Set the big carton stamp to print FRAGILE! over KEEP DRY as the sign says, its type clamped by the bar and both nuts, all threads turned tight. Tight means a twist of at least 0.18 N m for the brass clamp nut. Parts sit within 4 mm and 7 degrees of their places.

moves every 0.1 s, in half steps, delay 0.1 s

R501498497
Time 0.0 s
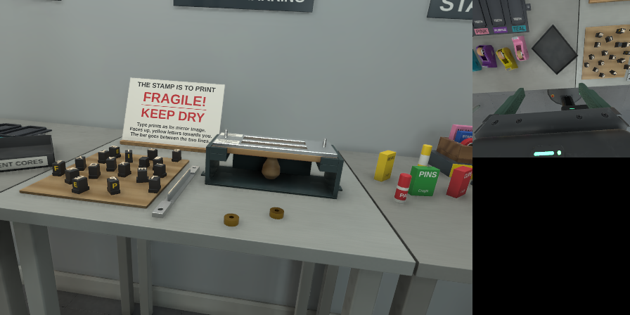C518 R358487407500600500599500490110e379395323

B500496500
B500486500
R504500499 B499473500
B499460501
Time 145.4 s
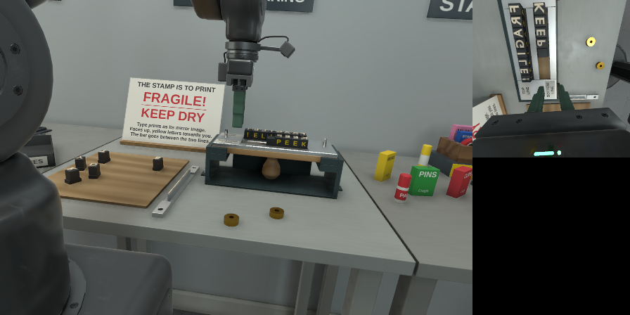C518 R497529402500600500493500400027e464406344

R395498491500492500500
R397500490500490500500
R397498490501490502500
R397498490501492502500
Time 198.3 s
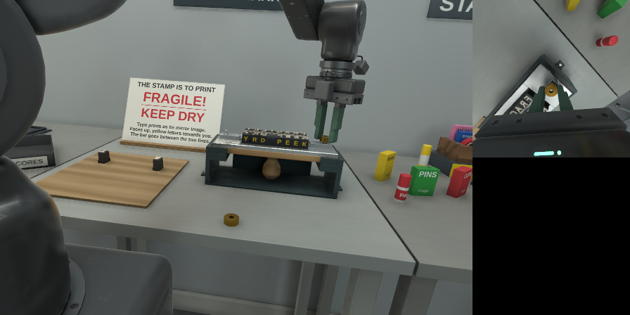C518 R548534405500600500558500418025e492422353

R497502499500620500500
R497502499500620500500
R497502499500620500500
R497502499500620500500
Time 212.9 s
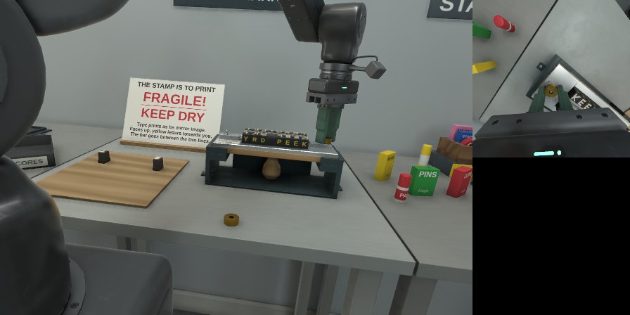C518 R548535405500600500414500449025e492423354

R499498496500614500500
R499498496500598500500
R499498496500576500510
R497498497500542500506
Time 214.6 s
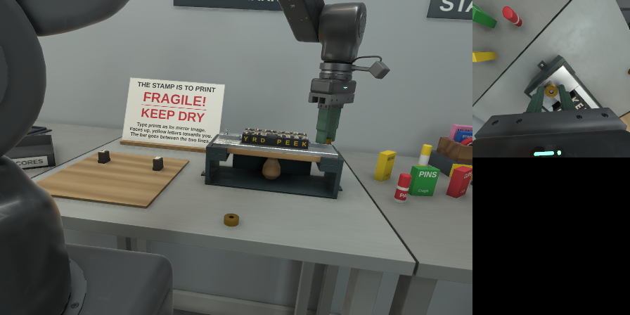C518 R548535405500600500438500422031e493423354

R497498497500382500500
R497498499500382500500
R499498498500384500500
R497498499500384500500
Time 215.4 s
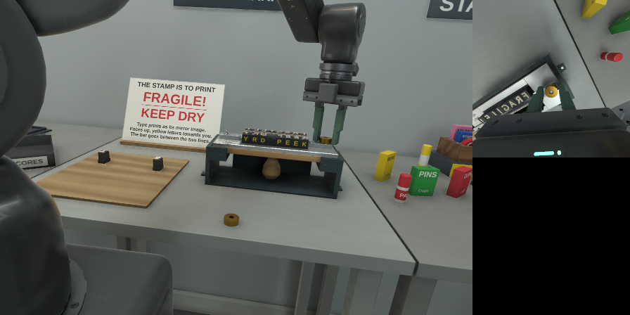C518 R548536405500600499588499452031e492423354

R497498499502384499500
R497498499502382499500
R497498499500382500500
R499498498500384500500
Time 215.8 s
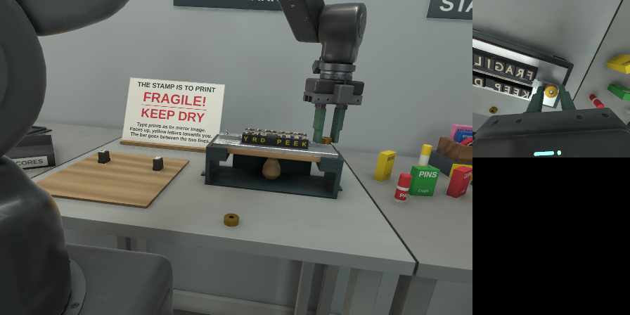C518 R548536405500600500597500526031e492423354

R497498499500384500500
R497498499500382500500
R497498499500382500500
R497498499502382499500
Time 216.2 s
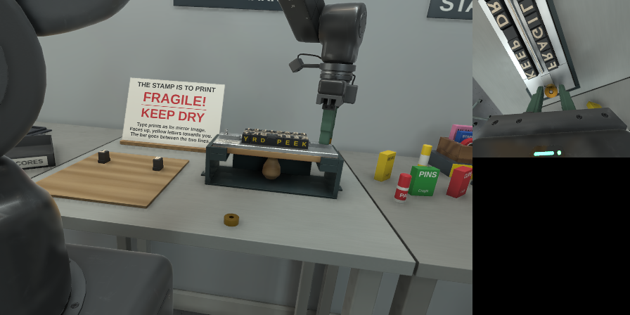C518 R548536405500600500532500595031e492423354

R497498499502386499500
R499498498500402500500
R499498498500424500484
R497498499500458500500
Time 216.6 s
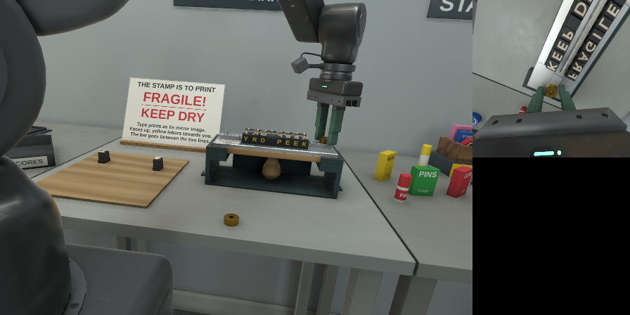C518 R548536405500600500453500588031e492423354

hold
hold
hold
hold
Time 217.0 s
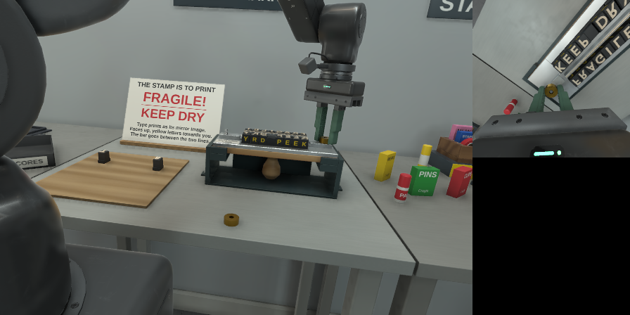C518 R548536405500600500437500578025e492423354

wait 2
R499498498500528500500
R499498498500560500500
R499498498500588500500
R499498498500608500500
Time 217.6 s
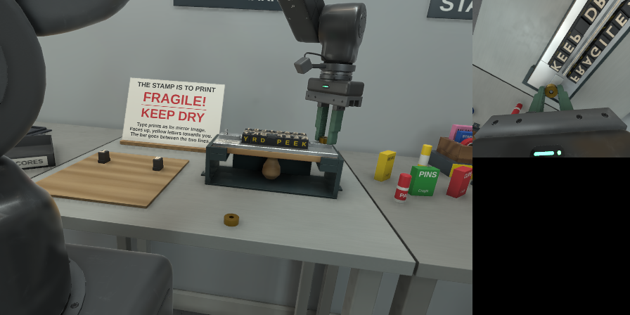C518 R548536405500600500449500586025e492423354

R499498498500616500500
R499498498500616500500
R497498499499616498500
R497498499499618498500
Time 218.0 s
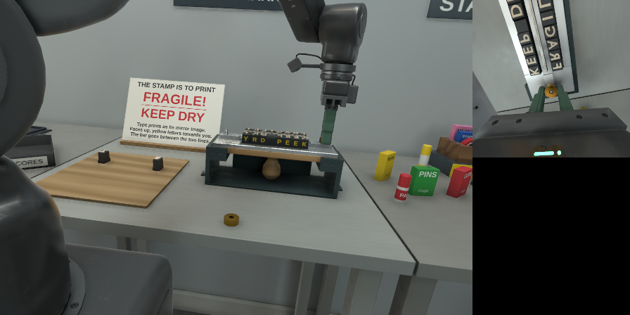C518 R548536405500600500535500594025e493423354

R497498499499618498500
R499498498499616498500
R499498498499616498500
R499498498499618498500
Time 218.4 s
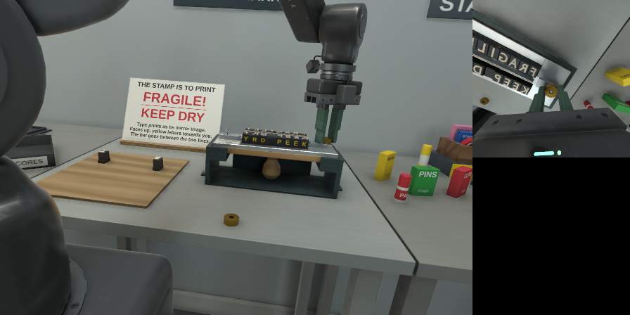C518 R548536405500600500594500533025e493423354

R499498498497618499500
R499498498497618499500
R499498498498616501500
R499498498498616501500
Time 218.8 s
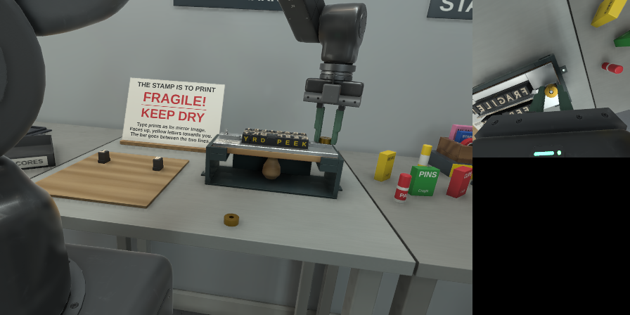C518 R548536405500600500586500449025e493423354

R499498498498618501500
R499498498498618501500
R499498498498616501500
R499498498498616501500
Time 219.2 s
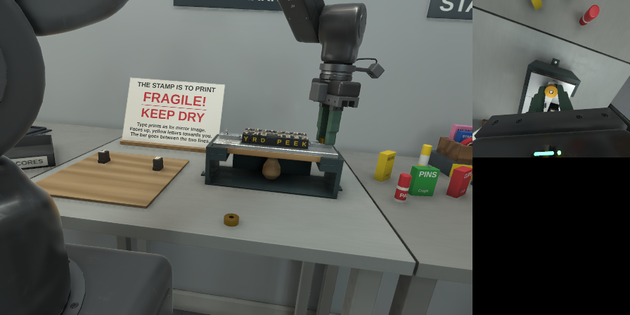C518 R548536405500600500516500401025e493423354

R499498498498618501500
R499498498498618501500
R499498496498618501500
R499498496498618501500
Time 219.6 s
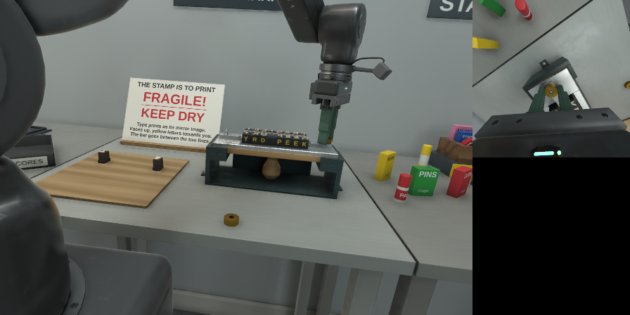C518 R548536405500600500435501424025e492423354

R499498496499616503500
R499498496501614502500
R499498496501598502500
R497498497501576502510
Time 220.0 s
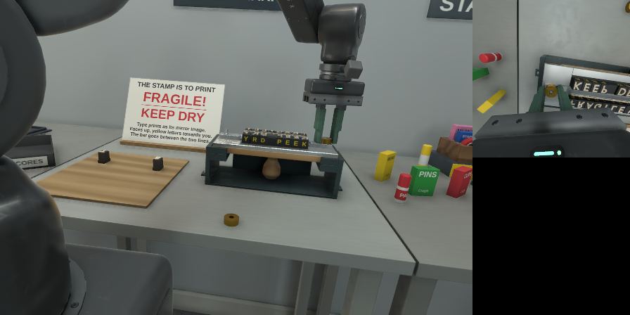C518 R548536405501600500400501500025e492423354

R497498497501542502506
R497498499501514502500
hold
hold
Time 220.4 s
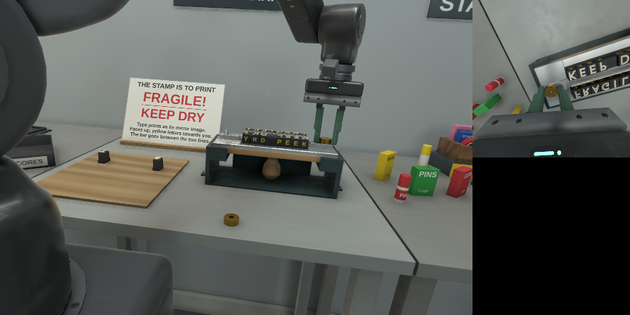C518 R548536405500600500407500536031e492423354

R497498497500500500500
hold
R497498499
hold
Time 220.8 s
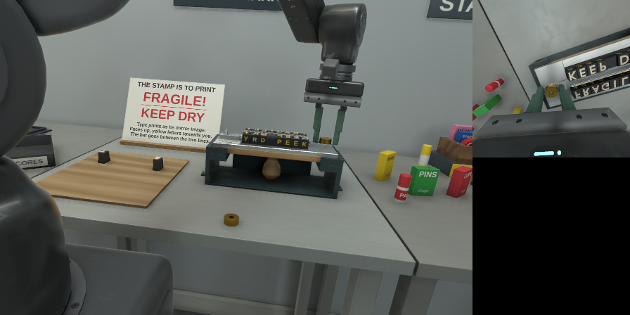C518 R548536405500600500407500536031e492423354

hold
hold
R499498498500470500500
R499498498500438500500
R497498499500412500500
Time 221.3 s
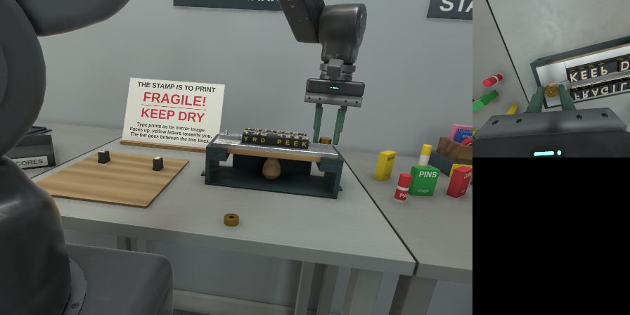C518 R548536405500600500402500521031e493423354

R497498499500394500500
R497498499500384500500
R497498499501382502500
R497498497501384502500
